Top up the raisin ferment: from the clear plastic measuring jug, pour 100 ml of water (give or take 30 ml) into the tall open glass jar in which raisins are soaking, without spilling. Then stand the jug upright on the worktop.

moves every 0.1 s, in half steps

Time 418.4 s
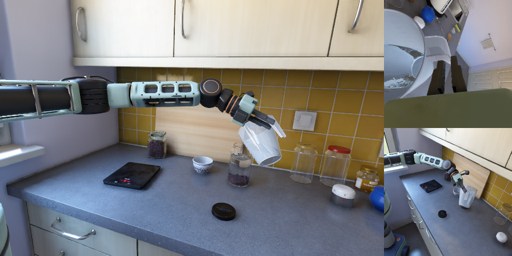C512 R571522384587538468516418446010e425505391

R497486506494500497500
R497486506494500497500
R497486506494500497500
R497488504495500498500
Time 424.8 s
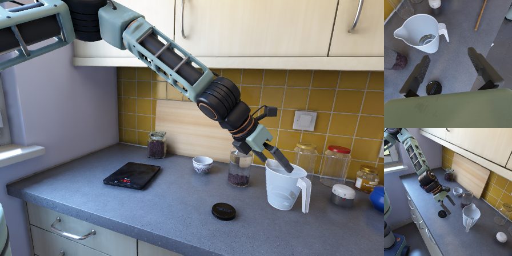C512 R561542361571568515530489405080e438454368

hold
hold
hold
hold
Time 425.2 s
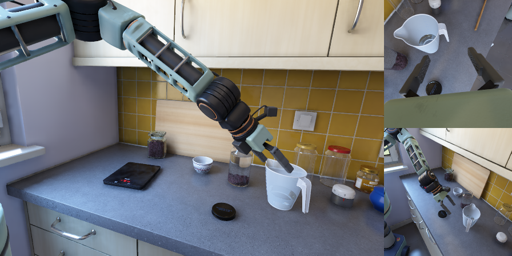C512 R561542361571568515530489405080e438454368

hold
hold
hold
hold
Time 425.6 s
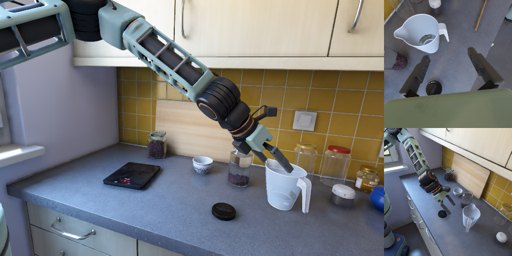C512 R561542361571568515530489405080e438454368

hold
hold
hold
R500500500
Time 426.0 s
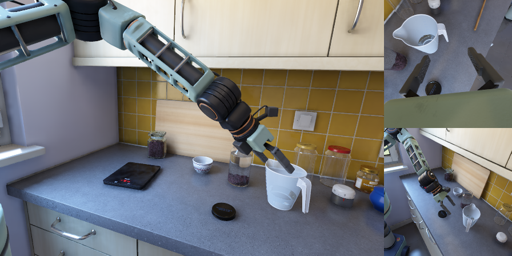C512 R561542361571568515530489405080e438454367

R499500503
hold
R499498503
hold
